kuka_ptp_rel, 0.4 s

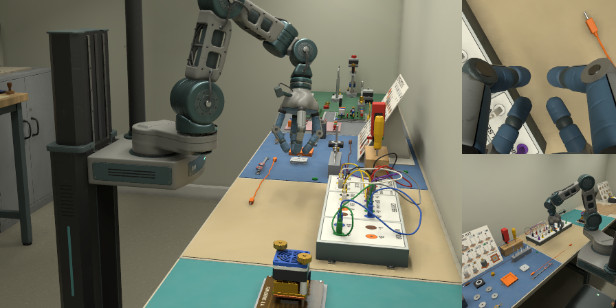R joints 30 -72 8 121 33 62 -90, 459 4 153, 0 -35 -94, -25 91 -34, 32, tips 0 -26 157, 26 0 157, 0 25 157, -25 0 158. Torso joints 556. Base. Camera 617 -1551 525, -21 95 -24, 98 22 1

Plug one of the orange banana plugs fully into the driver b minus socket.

PTP_REL {A1 0.44, A2 -9.05, A3 -6.11, A4 13.57, A5 0.58, A6 -1.05, A7 -4.99}
GRIP(32.5)
